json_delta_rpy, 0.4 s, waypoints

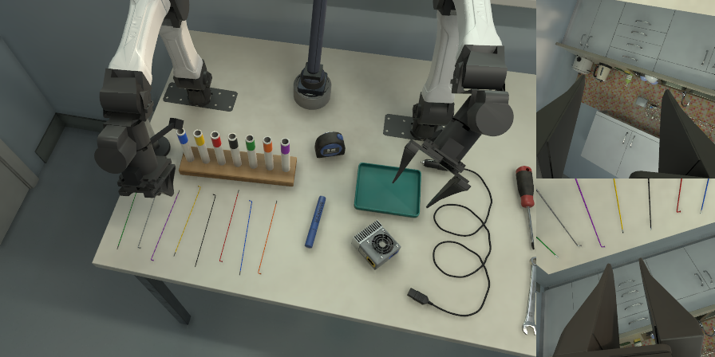R 422 -245 143, 40 18 -90, -3 98 18, 26. L 359 253 209, 72 -45 -53, 42 89 -18, 75. Camera 823 112 1031, -46 -15 -87, -22 97 -5

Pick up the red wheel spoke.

{"right": {"position": {"x": 10.6, "y": 114.6, "z": -86.2}, "rotation": {"roll": -12.6, "pitch": 3.8, "yaw": -3.5}}, "left": {"position": {"x": 44.7, "y": -73.9, "z": 47.5}, "rotation": {"roll": -9.9, "pitch": 2.5, "yaw": -9.2}}}
